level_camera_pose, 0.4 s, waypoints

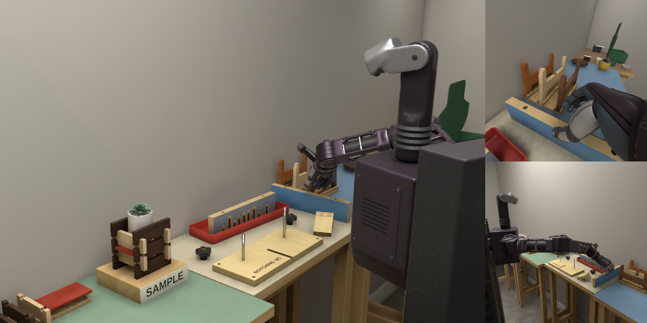R 213 552 1669, -43 84 33, 56 -4 83, 37, tips 12 15 105, 18 64 106, 3 64 105, -11 64 102, -23 66 92. Base. Camera 641, 0 28 96, 100 -1 0
R553638667457584533556496583037t500500500i500500500m500500500r500500500l500500500 B500500500

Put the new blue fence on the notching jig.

R554644667457584534557496582037
